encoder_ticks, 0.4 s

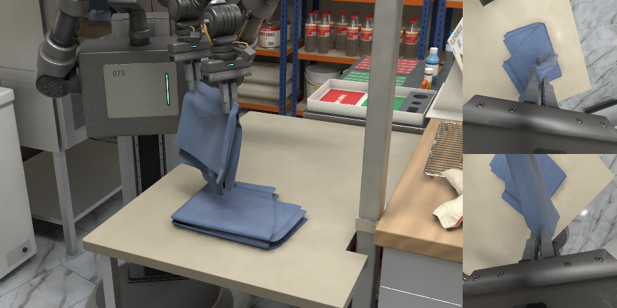R joints 153 -16 -96 88 -59 50 7, 339 151 1135, 16 7 -98, 37 -93 0, 7. L joints 148 19 -127 95 -74 43 -3, 523 227 1133, 13 6 -99, 37 -93 0, 7. Torso joints 617. Base. Camera 1940 93 1628, -91 9 -40, 10 99 -1
3787,1863,951,3053,1374,2612,2122,7,3728,2268,603,3125,1207,2543,2011,7,617,0,0,2048

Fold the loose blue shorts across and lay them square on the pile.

3788,1863,952,3054,1373,2614,2124,5,3731,2269,605,3129,1206,2542,2013,5,617,0,0,2197
